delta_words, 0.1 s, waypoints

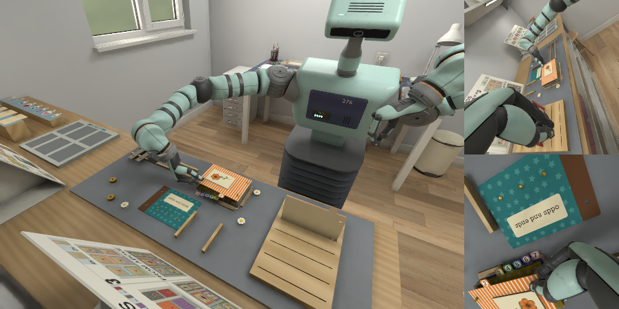R -91 472 519, 95 25 -17, -23 97 11, 0, tips 13 35 103, 18 42 105, 5 43 105. L 366 293 478, 0 100 0, 100 0 6, 0, tips 12 -34 104, 18 -42 105, 4 -41 105. Base. Camera 1345, 1 58 81, 100 -2 0

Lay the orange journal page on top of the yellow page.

R up 1 tipaway 2 tipleft 3 open 1t506531481i498478487m499487491 L right 0 ccw 1t501496499i500504499m500501500 B500500500
